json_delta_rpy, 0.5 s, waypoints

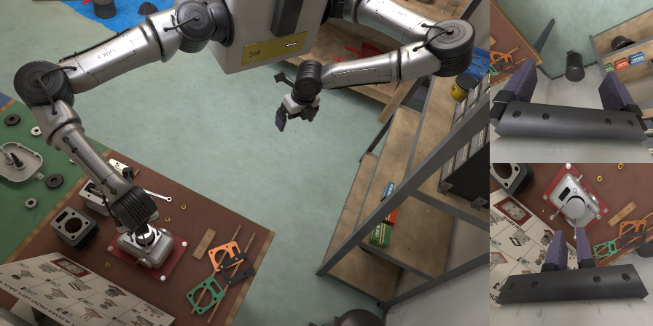R 360 -514 278, -29 0 -96, -2 100 0, 17. L 250 12 319, 0 0 -100, 0 100 0, 94. Base. Camera 774 -526 1164, -44 33 -84, 44 89 12

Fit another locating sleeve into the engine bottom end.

{"right": {"position": {"x": 14.0, "y": -38.4, "z": -16.1}, "rotation": {"roll": -0.2, "pitch": 0.0, "yaw": -49.7}}, "left": {"position": {"x": -0.2, "y": 0.3, "z": 0.0}}, "base": {"forward": 0.2, "left": 0.0, "turn_left": 0.0}}
